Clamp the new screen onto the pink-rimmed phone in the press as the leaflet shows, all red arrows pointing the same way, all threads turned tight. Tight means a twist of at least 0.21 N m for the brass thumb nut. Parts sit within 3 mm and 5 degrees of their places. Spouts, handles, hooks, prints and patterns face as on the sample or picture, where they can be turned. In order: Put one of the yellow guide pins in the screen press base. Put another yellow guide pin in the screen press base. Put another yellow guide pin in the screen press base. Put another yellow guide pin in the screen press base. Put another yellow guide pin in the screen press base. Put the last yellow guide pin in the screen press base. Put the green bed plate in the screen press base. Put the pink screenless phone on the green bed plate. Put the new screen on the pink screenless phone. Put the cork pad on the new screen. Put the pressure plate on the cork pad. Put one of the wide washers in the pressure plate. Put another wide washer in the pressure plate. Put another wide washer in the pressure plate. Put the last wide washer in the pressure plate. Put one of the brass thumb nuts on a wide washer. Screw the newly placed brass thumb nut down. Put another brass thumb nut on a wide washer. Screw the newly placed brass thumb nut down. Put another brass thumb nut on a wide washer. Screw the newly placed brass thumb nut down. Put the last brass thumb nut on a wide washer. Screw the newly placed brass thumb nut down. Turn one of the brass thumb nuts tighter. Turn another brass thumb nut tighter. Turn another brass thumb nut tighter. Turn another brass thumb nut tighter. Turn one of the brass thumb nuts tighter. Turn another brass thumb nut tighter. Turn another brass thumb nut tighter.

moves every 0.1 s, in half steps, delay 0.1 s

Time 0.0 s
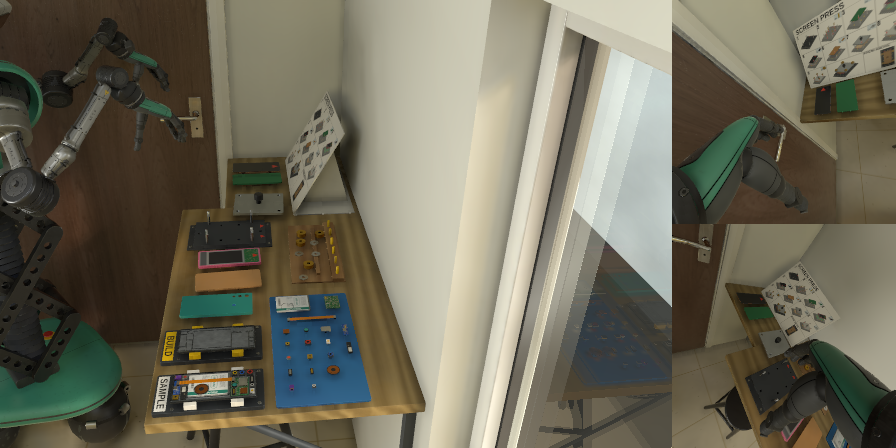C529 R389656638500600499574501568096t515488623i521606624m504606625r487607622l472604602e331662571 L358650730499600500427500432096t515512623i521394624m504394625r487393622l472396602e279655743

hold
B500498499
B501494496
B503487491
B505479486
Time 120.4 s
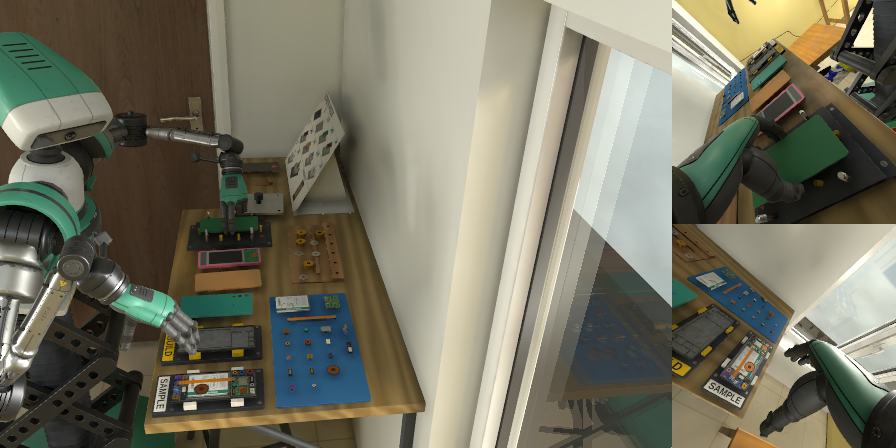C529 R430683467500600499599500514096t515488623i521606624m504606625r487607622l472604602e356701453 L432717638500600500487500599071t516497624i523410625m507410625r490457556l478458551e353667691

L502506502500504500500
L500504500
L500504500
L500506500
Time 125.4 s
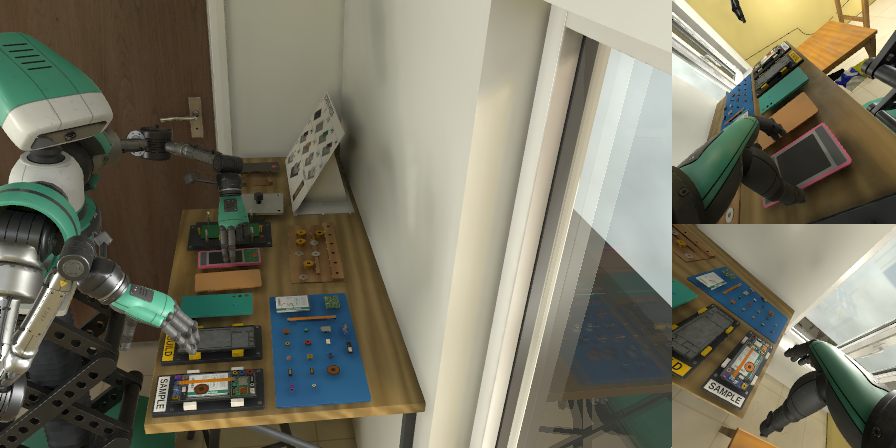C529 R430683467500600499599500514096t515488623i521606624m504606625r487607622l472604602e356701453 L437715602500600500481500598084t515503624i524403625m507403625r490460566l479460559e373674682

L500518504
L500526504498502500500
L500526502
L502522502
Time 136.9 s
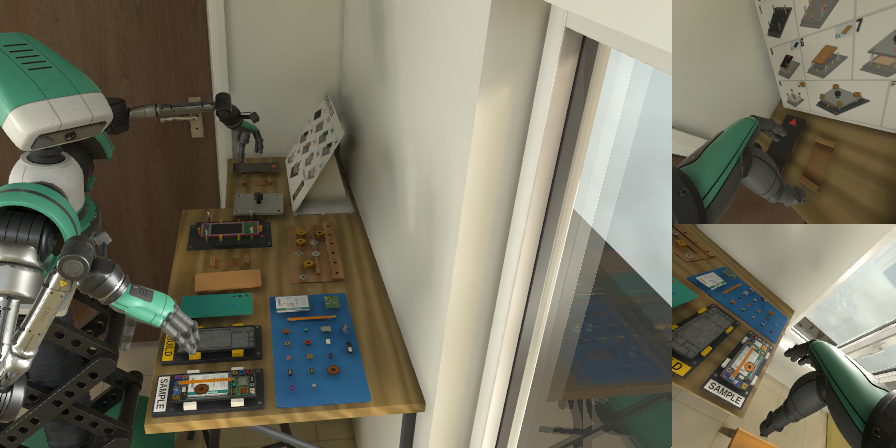C529 R430683467500600499599500514096t515488623i521606624m504606625r487607622l472604602e357702453 L435703733500600499458499409084t515503624i524404625m506404625r490460566l478461559e339658693

L500502554502460500500
L502504554502462500500e550514494
L502506552500462500500
L502510552500460500500
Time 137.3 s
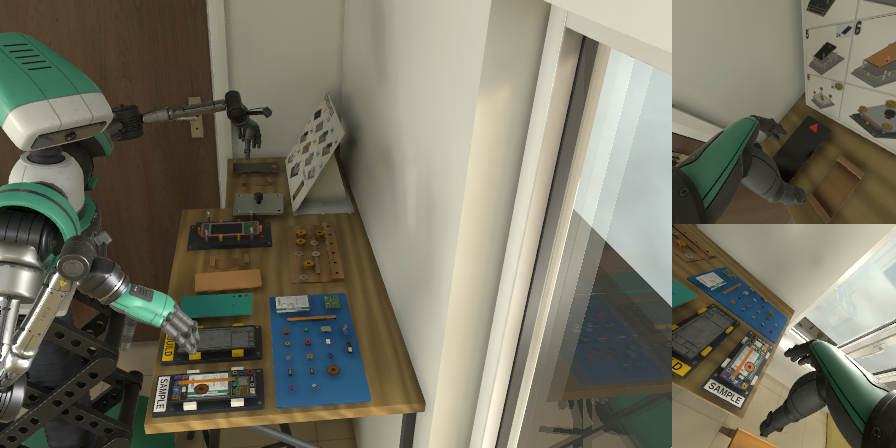C529 R430683467500600499599500514096t515488623i521606624m504606625r487607622l472604602e357702453 L436704744500600500485500401084t515503624i524404625m506404625r490460566l478461559e349663692

L502518550500460500500
L502530540502466500500
L501544526502478500500
L499550514502488500500
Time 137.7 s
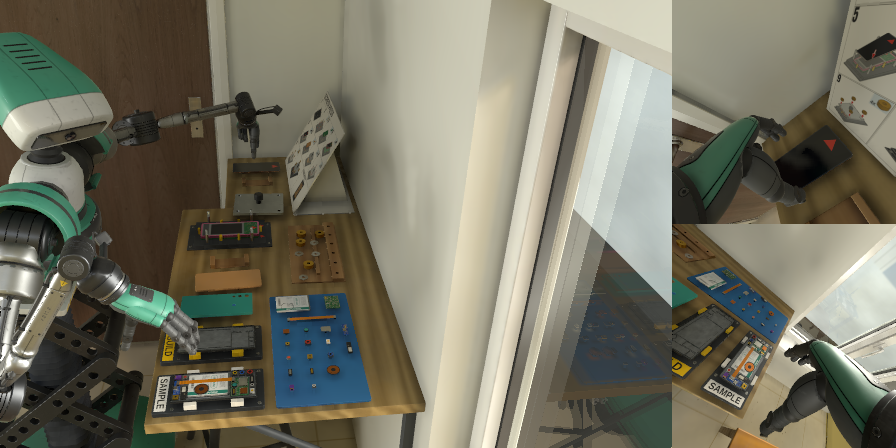C529 R430683467500600499599500514096t515488623i521606624m504606625r487607622l472604602e356702453 L436708753500600499511499401084t515503624i524404625m506404625r490460566l478461559e361665689

L500544506
L500528502
L500512500
hold
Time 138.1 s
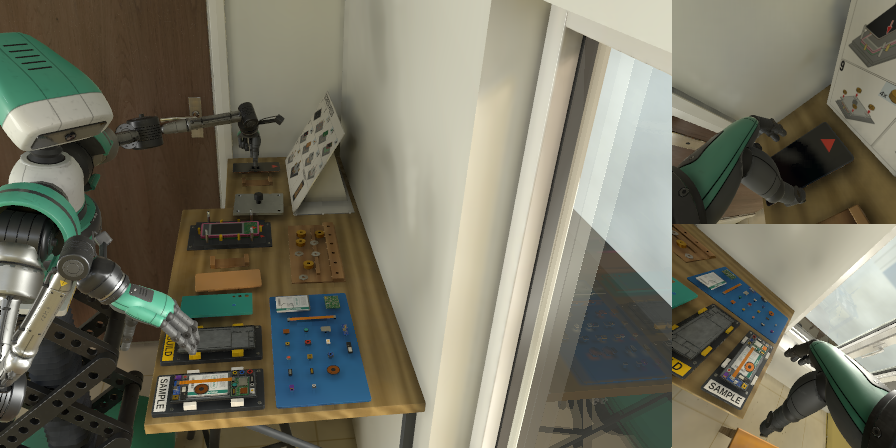C529 R430683467500600499599500514096t515488623i521606624m504606625r487607622l472604602e356702453 L436716754500600500515500401084t515503624i524404625m506404625r490460566l478461559e364668687

hold
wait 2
L504508500
L506518500502502500500
L506526498
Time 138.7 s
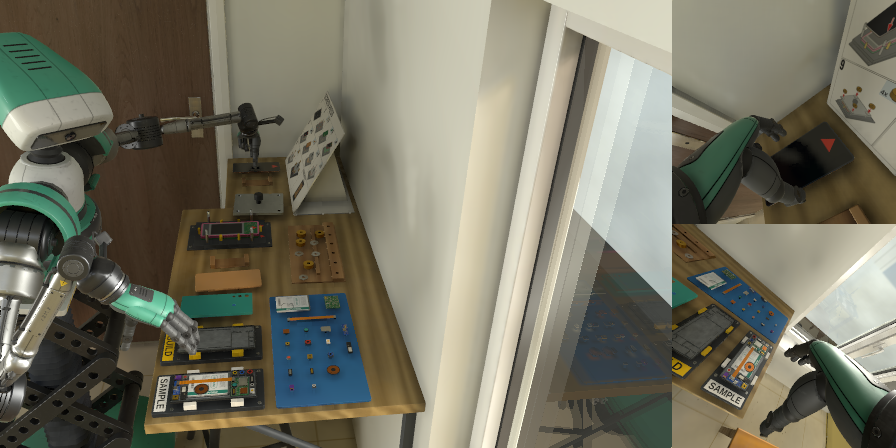C529 R430683467500600499599500514096t515488623i521606624m504606625r487607622l472604602e357701453 L436717754500600500515500401084t515503624i524404625m506404625r490460566l478461559e364669687

L502528500
L500522500
L500514500
L500506500
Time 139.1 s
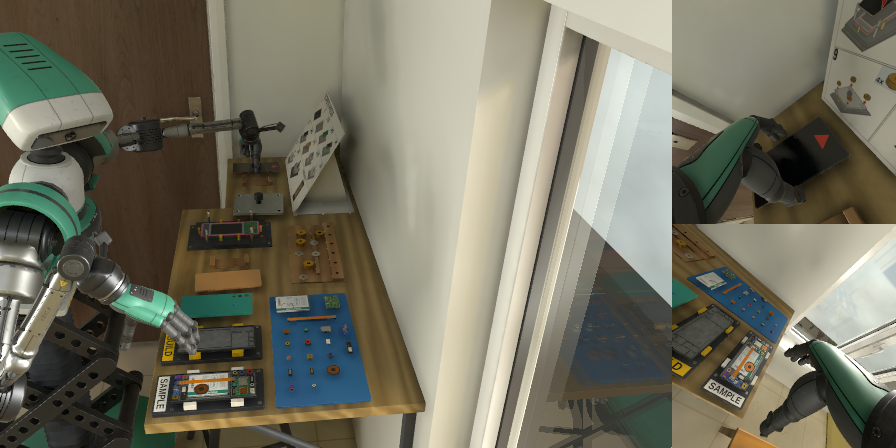C529 R430683467500600499599500514096t515488623i521606624m504606625r487607622l472604602e357701453 L437722754500600501514501401084t515503624i524404625m506404625r490460566l478461559e365670687

L500502500
hold
Lt500496500i500503500m500503500
Lt500494500i500505500m500505500
Li500505500
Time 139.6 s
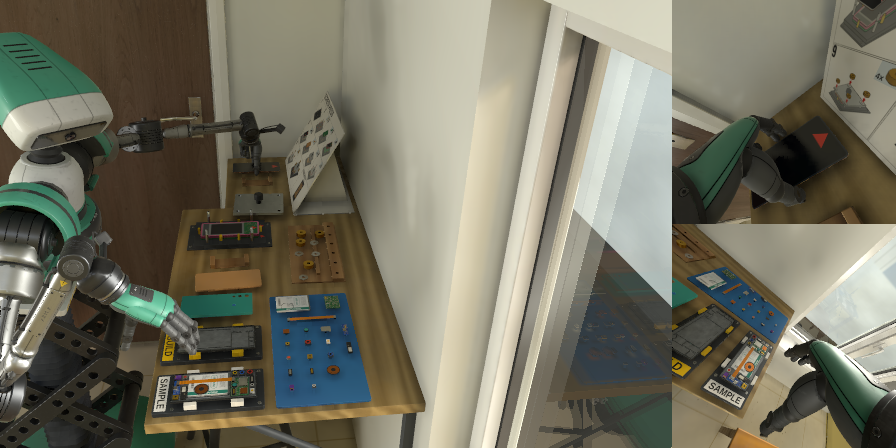C529 R430683467500600499599500514096t515488623i521606624m504606625r487607622l472604602e357701453 L437723754500600501514501401083t515502624i524404625m506405625r490460566l478461559e365671687

Lt499494500i500505500m500505500
Lt500498500i500501500m500501500
Lt500495501i500502501m500502500r500500498l501500499
Lm500501500r500500497l501499498
Lt500494500i500503500m500502500l501500497
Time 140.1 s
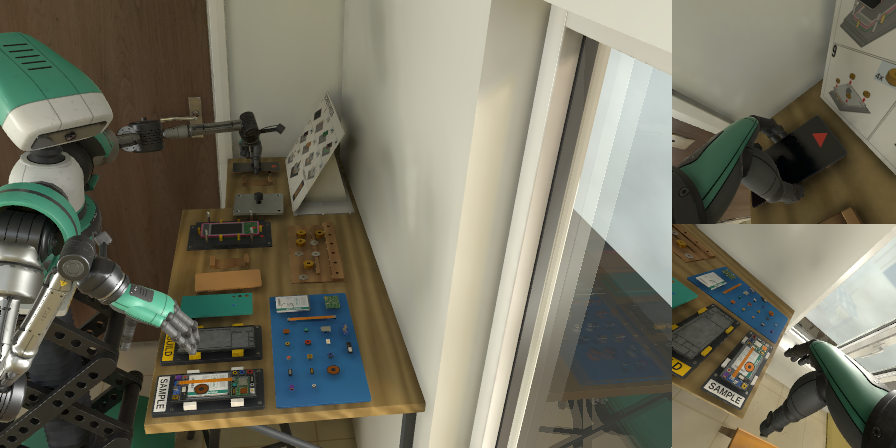C529 R430683467500600499599500514096t515488623i521606624m504606625r487607622l472604602e357701453 L437723754500600501514501401073t515497624i524409626m506409625r490460565l479461559e365671687

Lm500503500r500500497l500500498
Ll500499498
Lr500499498
hold
hold
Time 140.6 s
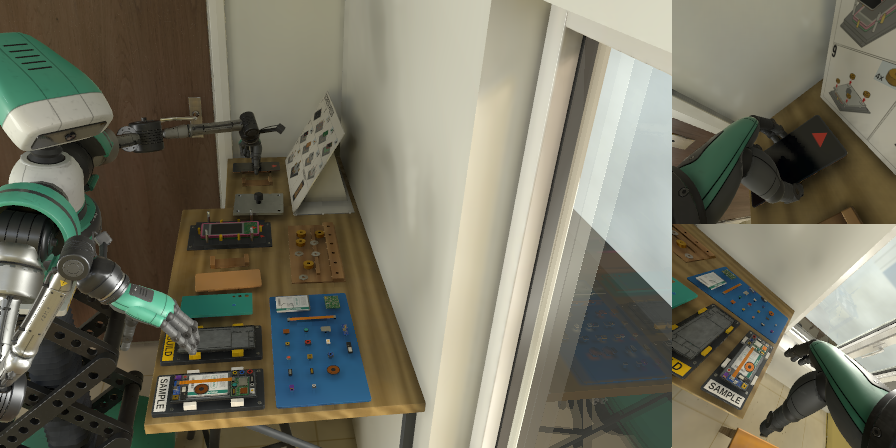C529 R430683467500600499599500514096t515488623i521606624m504606625r487607622l472604602e357701453 L437723754500600501514501401073t515497624i524409625m506409626r490459561l478460555e365671687

L500486500
L500470500
L500452500
L498442498
L498440500
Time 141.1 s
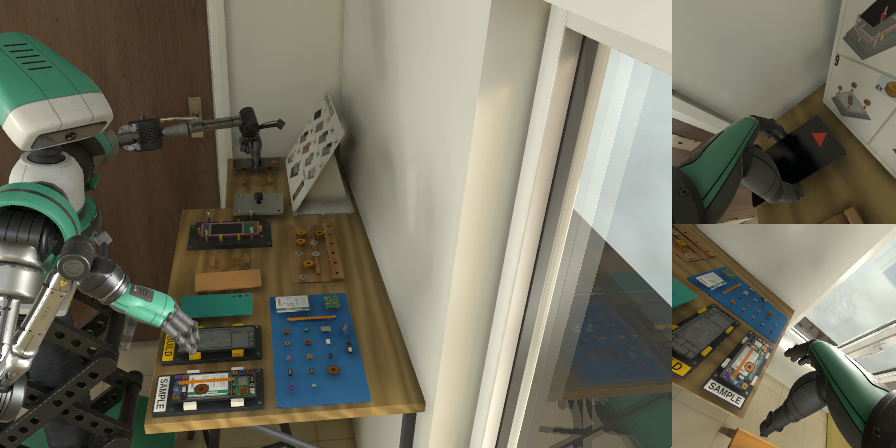C529 R430683467500600499599500514096t515488623i521606624m504606625r487607622l472604602e357701453 L437718754500600501514501401073t515497624i524409625m506409626r490459561l478460555e365669687

L498446500
L500460500t501495501r500500499
L500474500
L500486500
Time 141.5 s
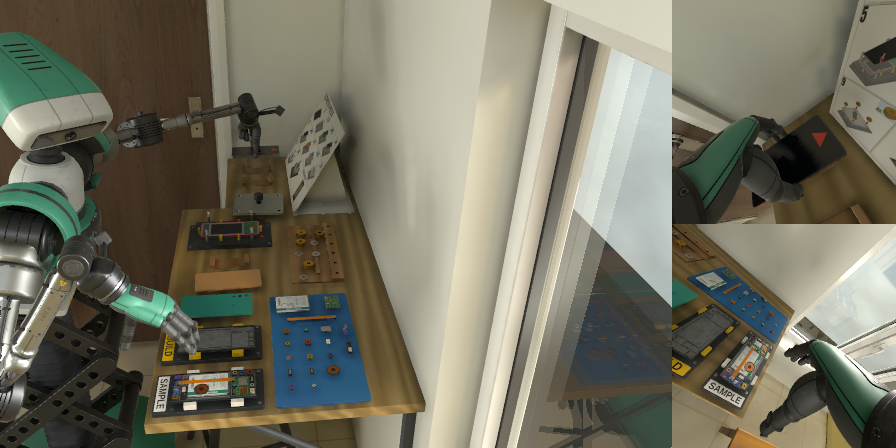C529 R430683467500600499599500514096t515488623i521606624m504606625r487607622l472604602e356701453 L437707754500600501514501401073t515497624i524409625m506409626r490459561l478460555e364666688

hold
hold
hold
B500497500
B500487500
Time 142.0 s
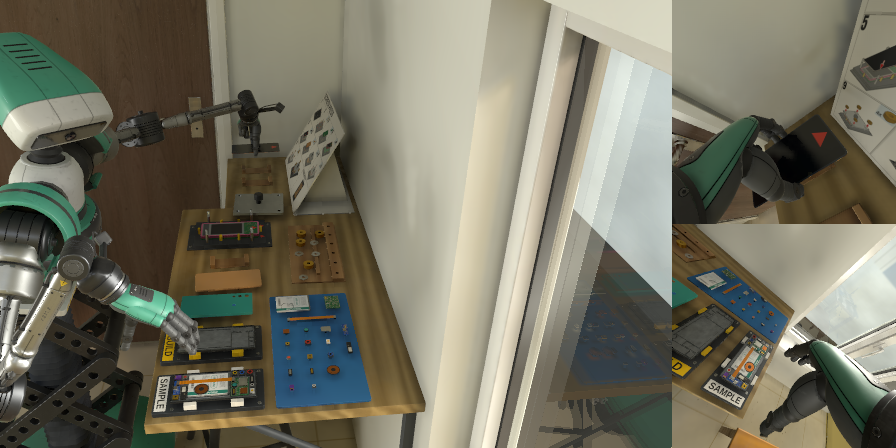C529 R430683467500600499599500514096t515488623i521606624m504606625r487607622l472604602e357701453 L437705754500600501514501401073t516497625i524409625m506409626r490459561l479460555e365666688

B499473499
B499459499
B499450499
B499447499
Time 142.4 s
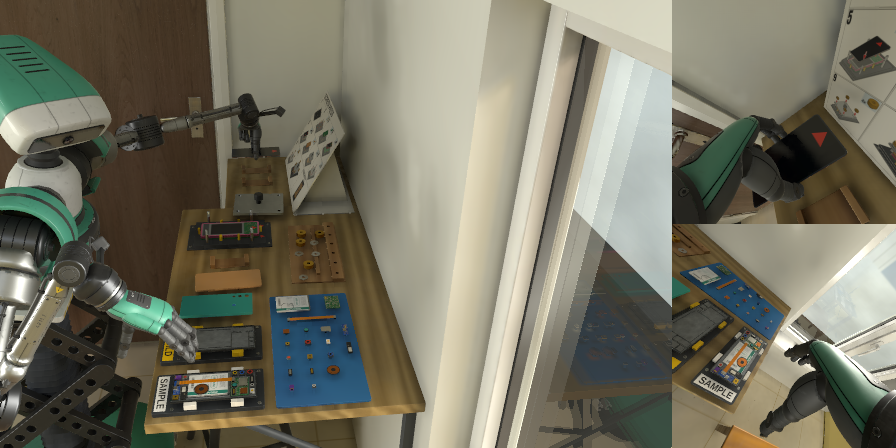C529 R431683458500600499599500514096t515488623i521606624m504606625r487607622l472604602e357701443 L439706745500600500513500401073t516497625i524409625m506409626r490459561l479460555e366666678

B499449498
B499455498
B499465499
B499478500
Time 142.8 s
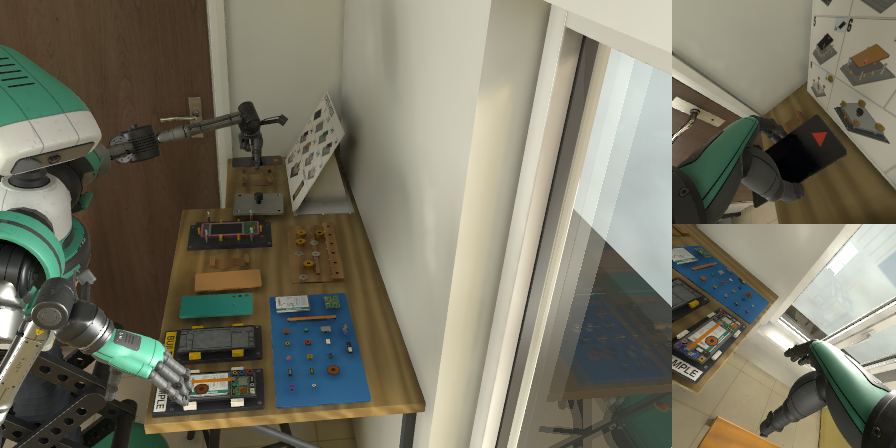C529 R433684435500600500599500513096t515488623i521606624m504606625r487607622l472604602e360701422 L442705722500600501513501401073t516497625i524409625m506409626r490459561l479460555e369666657

hold
hold
hold
hold
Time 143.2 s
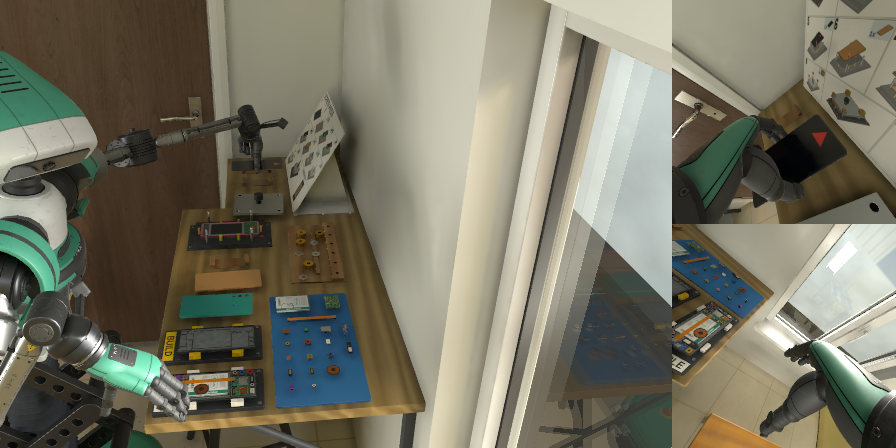C529 R433683429500600500599500513096t515488623i521606624m504606625r487607622l472604602e360702416 L443705716500600501513501401073t516497625i524409625m506409626r490459561l479460555e370666651

hold
hold
hold
hold
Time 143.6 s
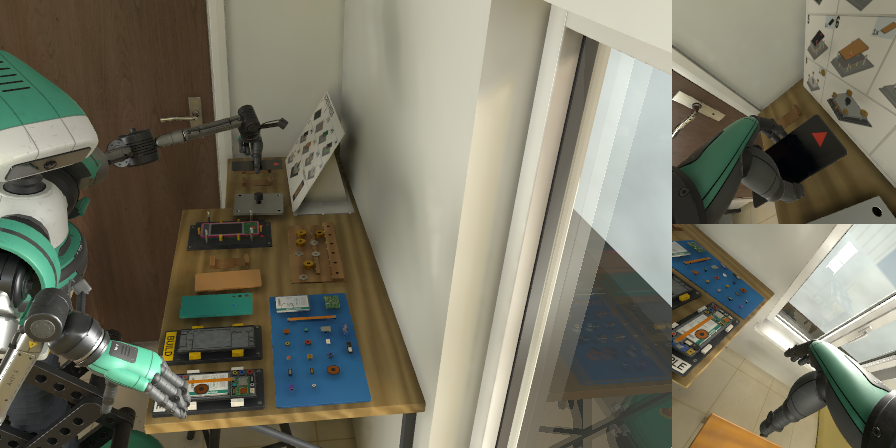C529 R434683430500600499599500513096t515488623i521606624m504606625r487607622l472604602e360701416 L443705717500600501513501401073t516497625i524409625m506409626r490459561l479460555e370666651

hold
hold
L499490488
L497482472
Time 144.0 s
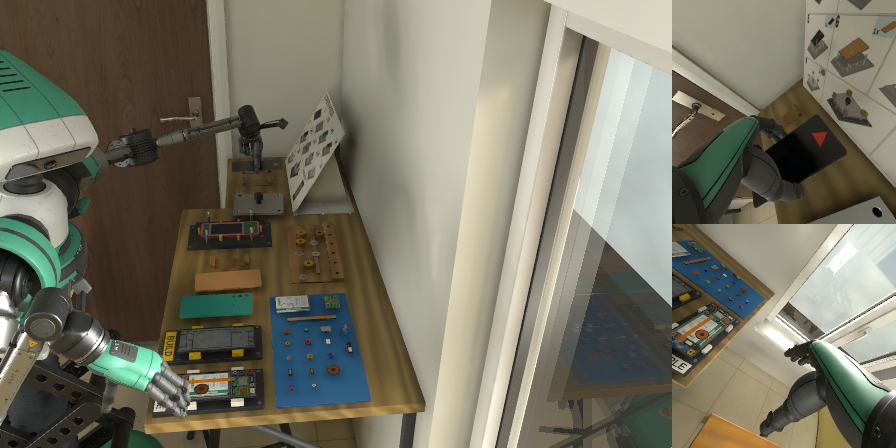C529 R434683430500600499599500513096t515488623i521606624m504606625r487607622l472604602e360701416 L443705717500600501513501401073t516497625i524409625m506409626r490459561l479460555e370666651

L492484448
L489490425
L488496407
L486498397
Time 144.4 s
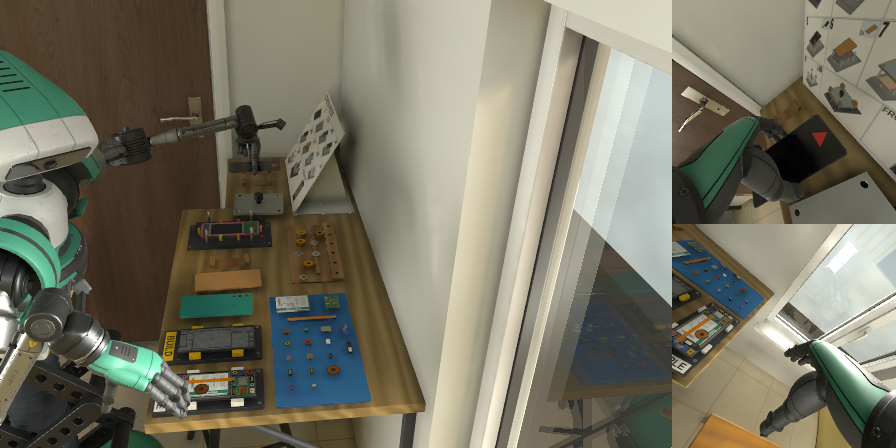C529 R434683430500600499599500513096t515488623i521606624m504606625r487607622l472604602e360701416 L441703707500600502513501401073t516497625i524409625m506409626r490459561l479460555e363666653

L484498393
L484498393
L486500393496500502500
L486502393
